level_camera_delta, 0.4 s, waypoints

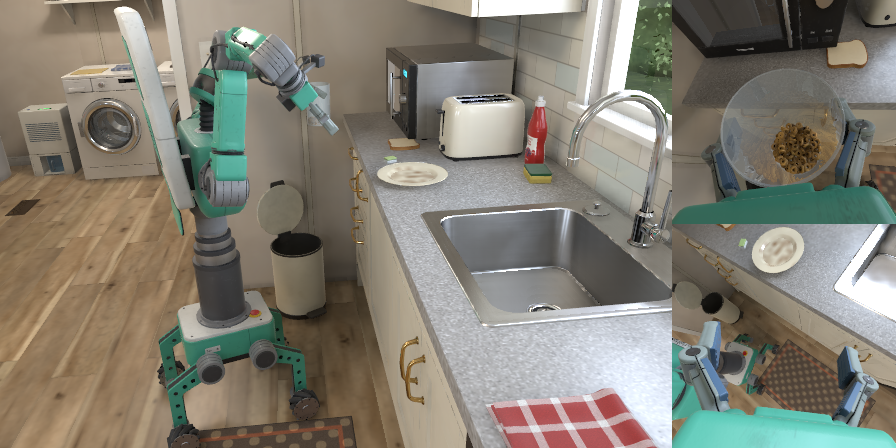R -52 326 1327, 41 73 55, 50 32 -80, 116. L -77 431 2137, 79 57 24, 30 0 -95, 97. Base. Camera 1525, -2 42 91, 100 4 0

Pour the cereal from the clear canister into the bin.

R500500500 L500591547502470502490
